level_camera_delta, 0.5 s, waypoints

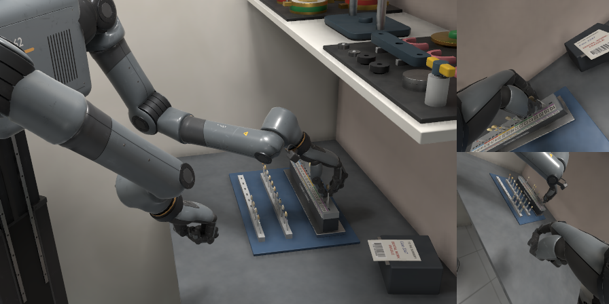R -94 647 882, 1 100 0, 78 0 62, 0, tips 36 77 95, 30 110 121, 6 41 65, -13 37 59. L 221 691 1166, 7 100 1, -98 7 -20, 8, tips 24 -41 123, 24 -55 124, 6 -76 125, -15 -76 121. Base. Camera 804, -2 44 90, 100 4 0

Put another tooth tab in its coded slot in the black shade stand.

R500500500i500500500m500500500r500500500 L500511499500500500492t502484493i499513494m500500500r500500500
